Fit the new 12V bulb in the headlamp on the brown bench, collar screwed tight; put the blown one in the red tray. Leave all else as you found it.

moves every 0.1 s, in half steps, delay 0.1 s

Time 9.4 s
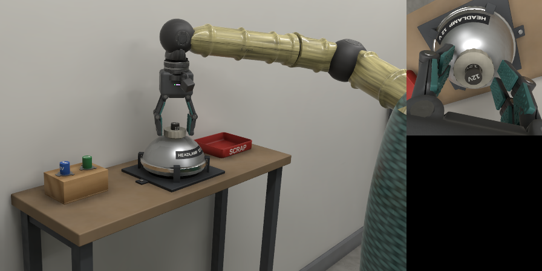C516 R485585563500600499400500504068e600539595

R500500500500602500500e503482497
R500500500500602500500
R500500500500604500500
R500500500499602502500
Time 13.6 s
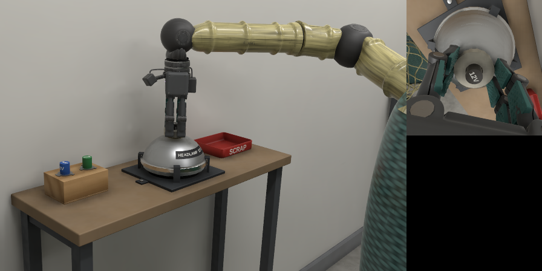C516 R485585563499600499472501596054e602533594

R501498498502398499500
R501498498502398499500
R501498498502398499500e493524504
R501498498501396498500
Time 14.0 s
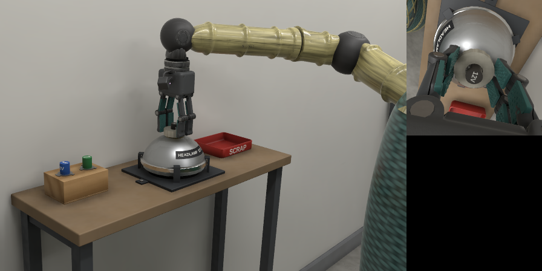C516 R485584563500600499413500549054e601538595

R501498498501396498500
R499498498501398498500
R499498498501398498500e493520502
R499498498501398498500
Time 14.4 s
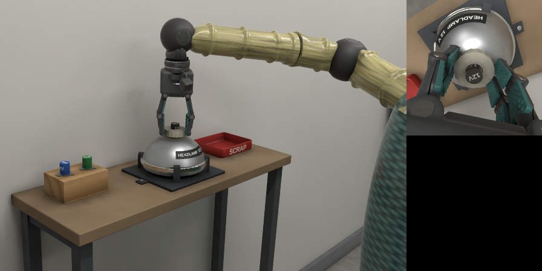C516 R485584563500600500404500473054e600542596

R499498498501398498500
R499498498501400498500e492516500
R499498498501416496500
R499500498501438498500
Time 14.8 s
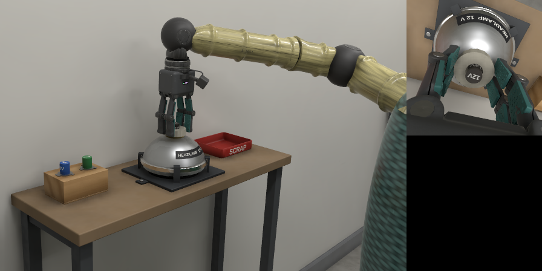C516 R485584563500600500449500414054e599546596

R499498498500462500500
R499496498500480500500
R499496498
R499496498
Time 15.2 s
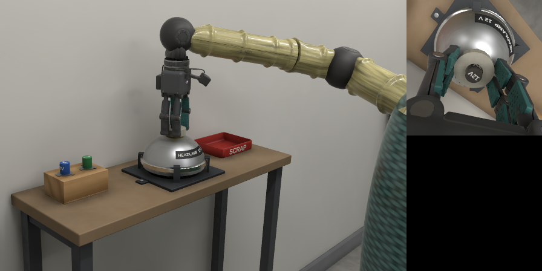C516 R485584563501600500473500404054e599546596

hold
hold
hold
R499480498
R499462498e497486495
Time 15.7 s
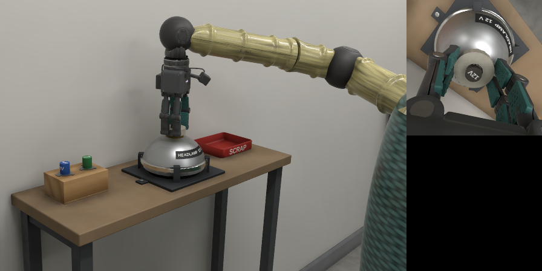C516 R485583563501600500473500404054e599545596

R499446498500502500500e500468492
R499446496500508500500e504440485
R493464481500530500500e497442480
R485486466502552501500
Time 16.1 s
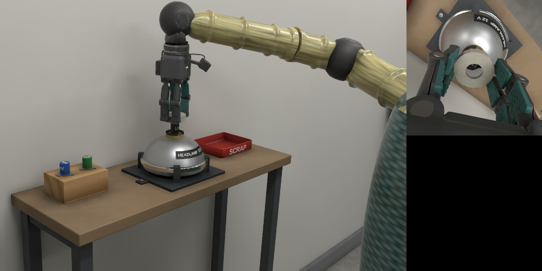C516 R485572562500600500467500406054e598535593

R478502460502560501500
R478504460499562502500
R483504460499564502500
R483504460499564502500
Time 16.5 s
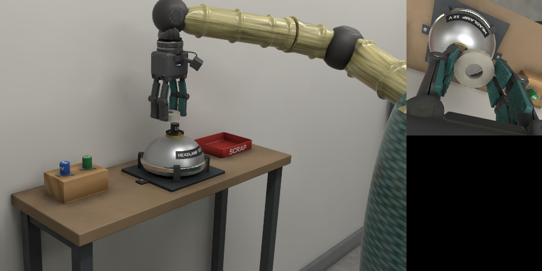C516 R480572553501600500428500430054e593531588

R481504459499562502500
R481506459499562502500
R481506459500564500500
R481506459500564500500
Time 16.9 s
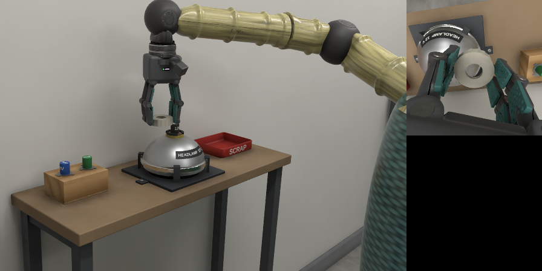C516 R476574544500600500404500472054e588526583

R481508459499564502500
R480516461499564502500
R479546458499560502500
R479576458499556502500
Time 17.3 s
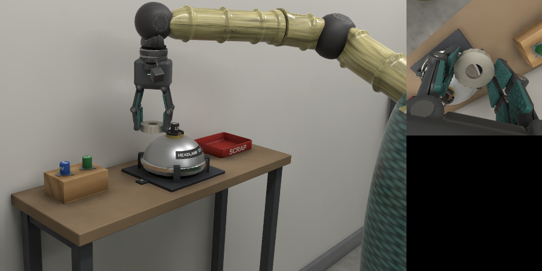C516 R472577535500600500402501520054e583524578

R482596461499546502500
R486602471500534500500
R493596481500520500500
R498578493499508502500
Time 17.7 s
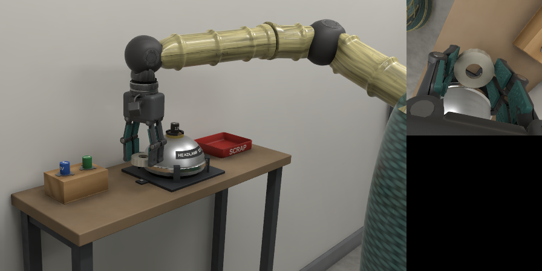C516 R468598527501600500413501550054e577531576

R500552500
R502532501
R500520500
R500514500
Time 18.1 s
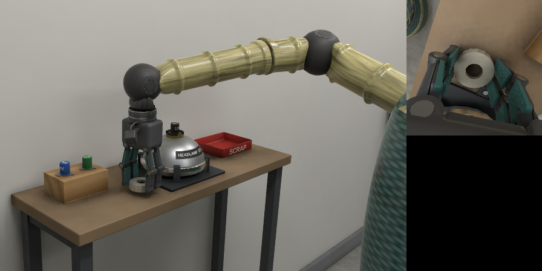C516 R468609527500600499414500551054e576535578

R500506500
hold
hold
R500502500
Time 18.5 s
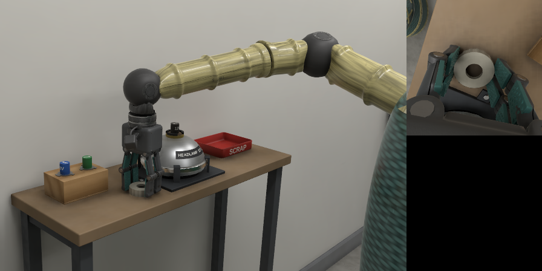C516 R468611527500600499414500551054e576536578

R500506500
R500500500
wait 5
R500500500500500500515
hold
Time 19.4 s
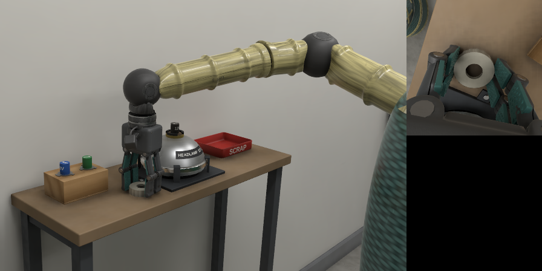C516 R468611527500600499414500551054e576536578

hold
hold
R500498500
R500478500
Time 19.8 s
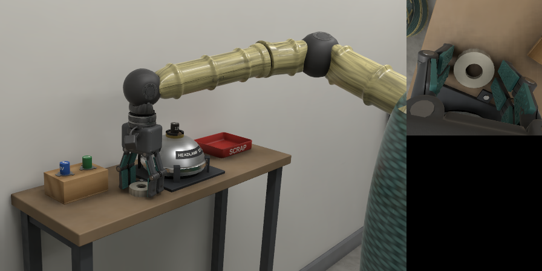C516 R468611527500600499414500551069e576536578

R502452501
R505426504502510507500
R508408509506524514500
R513406518507538525500
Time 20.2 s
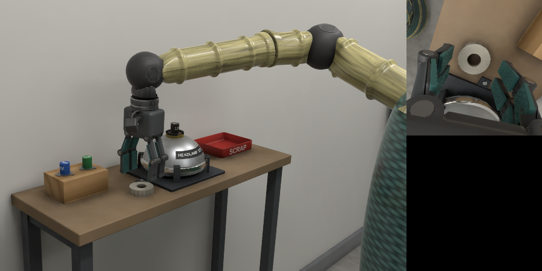C516 R469596528495600502419495559069e581527577

R519418522509548534500
R523430529505552539500
R524436532500554542494
R527448535498554543500
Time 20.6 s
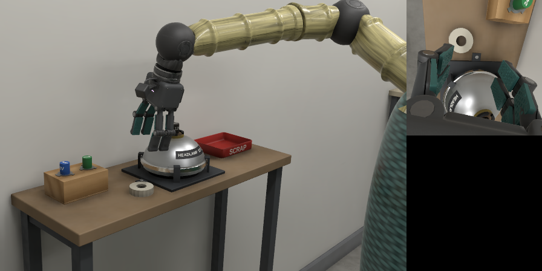C516 R473579534470594513453473584066e598511581

R532460541495552544492
R537474546491548545500
R540484549489546547494e587494536
R541490552484544547500
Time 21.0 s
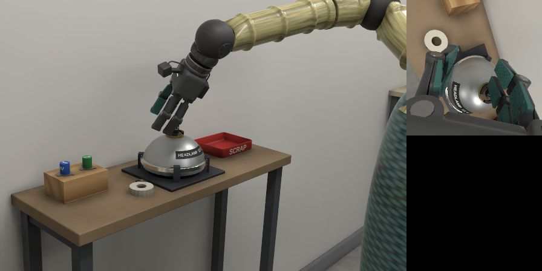C516 R481573544446581524498470595052e617505586

R541492552481542551495
R540492549479538550500
R539494545480534546500
R529494537483526537500
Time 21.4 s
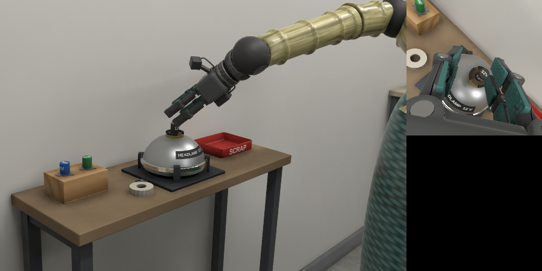C516 R490571556428561533534490594047e634512596

R518496524488516526500
R509498511494508513500
R501500502499502504497
R498498499500500500497
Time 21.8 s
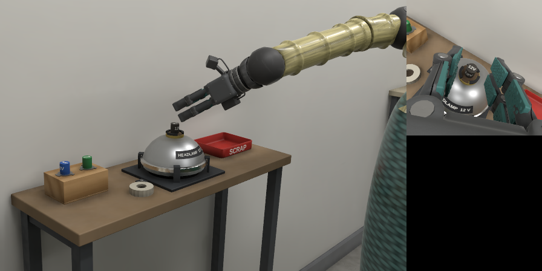C516 R493571559423554535542500591045e639518600

hold
hold
R500500500
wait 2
R485516508
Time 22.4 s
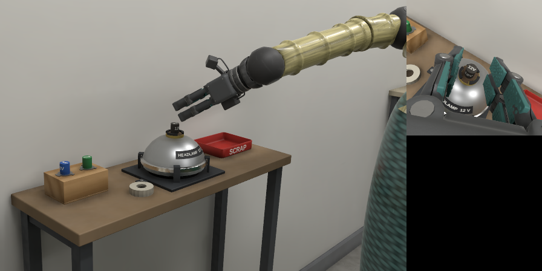C516 R493571559424554535542500591044e639517599

R471532514
R466536517
R471532513
R481522509
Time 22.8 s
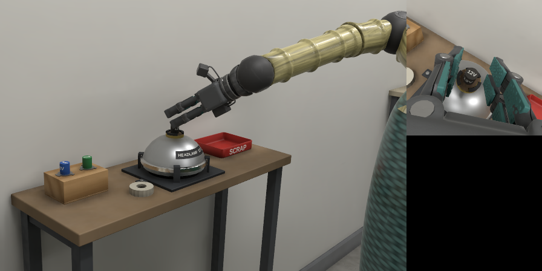C516 R486577562424555535542500591044e633522600

R486516506
hold
R498502499
R501498498500500500472
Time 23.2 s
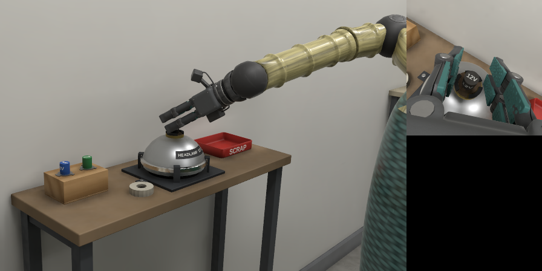C516 R484580563424554535542500591044e631523601

hold
hold
hold
hold
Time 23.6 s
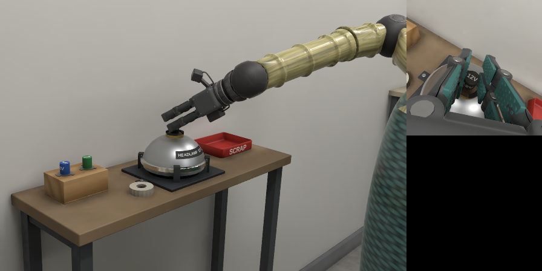C516 R484580563424555535542500591020e631523601

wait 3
R500488500
R498474499
R498458499
R500446500e511476491
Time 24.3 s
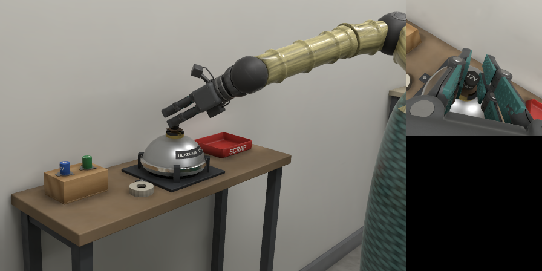C516 R484574563424554535542500591020e632520600

R505430504502500499500e518464487
R511424512505498491500e525450480
R531450538510488472500e541448481
R550488565517480455500e551450482
